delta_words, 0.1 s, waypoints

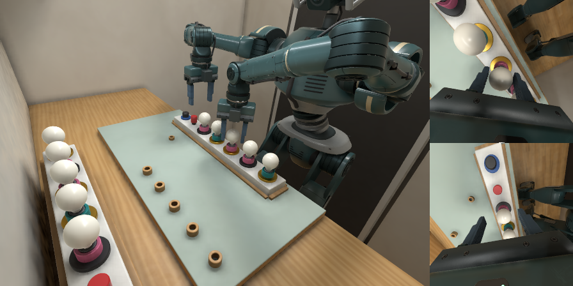R -37 296 784, 0 100 0, 81 0 59, 70. L 78 363 633, -1 100 0, 98 1 -18, 52. Base. Camera 1287, 3 52 85, 100 -5 0

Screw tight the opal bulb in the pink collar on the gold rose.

R up 1 tipaway 0 L right 0 tipaway 1 ccw 28 B500500500
